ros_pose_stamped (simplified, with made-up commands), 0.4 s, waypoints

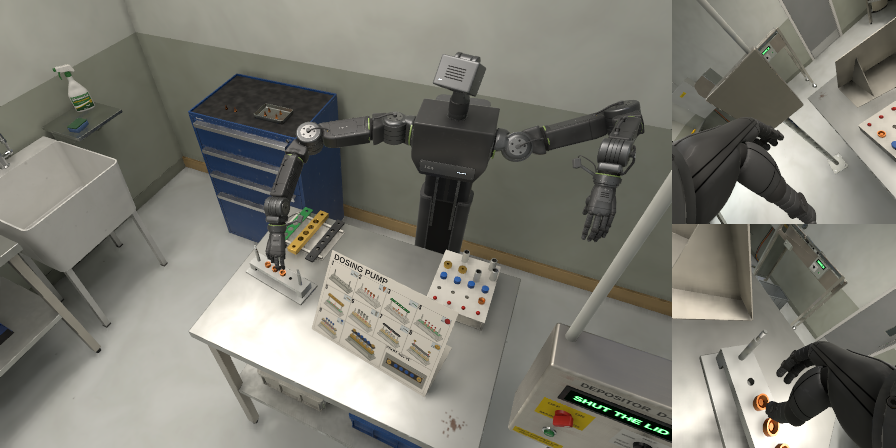R 567 -473 1014, 2 -1 -100, 97 26 1, 32, tips 12 17 104, 20 62 105, 5 62 105, -8 34 55, -18 33 50. L 391 412 1303, 0 0 -100, -100 0 0, 81, tips 13 10 103, 18 -89 104, 3 -90 105, -11 -90 102, -24 -88 86. Base. Camera 1384 92 2197, -64 -27 -72, -34 94 -5
right_pose: {position: {x: 0.5669, y: -0.4734, z: 1.0139}, orientation: {x: 0.610, y: 0.792, z: 0.002, w: 0.008}}
right_gripper: {position: 0.0316}
right_thumb: {thumb_x: 0.0122, thumb_y: 0.0175, thumb_z: 0.1042}
right_index: {index_x: 0.0202, index_y: 0.0617, index_z: 0.1049}
right_middle: {middle_x: 0.0050, middle_y: 0.0616, middle_z: 0.1051}
right_ring: {ring_x: -0.0080, ring_y: 0.0342, ring_z: 0.0551}
right_little: {little_x: -0.0181, little_y: 0.0329, little_z: 0.0498}
left_pose: {position: {x: 0.3914, y: 0.4117, z: 1.3030}, orientation: {x: 0.707, y: -0.707, z: -0.001, w: 0.001}}
left_gripper: {position: 0.0806}
left_thumb: {thumb_x: 0.0126, thumb_y: 0.0104, thumb_z: 0.1033}
left_index: {index_x: 0.0177, index_y: -0.0891, index_z: 0.1042}
left_middle: {middle_x: 0.0033, middle_y: -0.0896, middle_z: 0.1052}
left_ring: {ring_x: -0.0106, ring_y: -0.0901, ring_z: 0.1021}
left_little: {little_x: -0.0237, little_y: -0.0879, little_z: 0.0857}
base: {forward: 0.0000, left: 0.0000, turn_left: 0.000}

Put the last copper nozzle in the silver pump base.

right_pose: {position: {x: 0.5024, y: -0.3298, z: 1.0322}, orientation: {x: 0.586, y: 0.810, z: 0.004, w: 0.005}}
right_gripper: {position: 0.0317}
right_thumb: {thumb_x: 0.0124, thumb_y: 0.0174, thumb_z: 0.1042}
right_index: {index_x: 0.0202, index_y: 0.0618, index_z: 0.1049}
right_ring: {ring_x: -0.0080, ring_y: 0.0345, ring_z: 0.0551}
right_little: {little_x: -0.0180, little_y: 0.0329, little_z: 0.0498}
left_pose: {position: {x: 0.3916, y: 0.4119, z: 1.3029}, orientation: {x: 0.707, y: -0.707, z: -0.001, w: 0.001}}
base: {forward: -0.0001, left: -0.0001, turn_left: 0.000}
